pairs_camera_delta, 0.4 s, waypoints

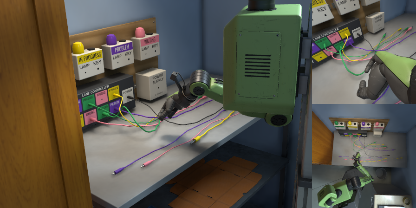R 8 55 1378, -63 77 10, -2 -15 99, 14, tips 17 27 107, 17 67 107, 6 43 74, -10 41 66. Base. Camera 1455, -6 -93 -36

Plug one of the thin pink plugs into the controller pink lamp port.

position x=-1 y=+0 z=+0 rotation rx=-0.1 ry=+0.1 rz=+0.0 grip=+1 thumb thumb_x=+0 thumb_y=-1 thumb_z=-1 index index_x=+0 index_y=+0 index_z=+0 middle middle_x=+0 middle_y=+0 middle_z=+0 ring ring_x=+0 ring_y=+0 ring_z=+0 | base forward=+0 left=+0 turn_left=+5.3
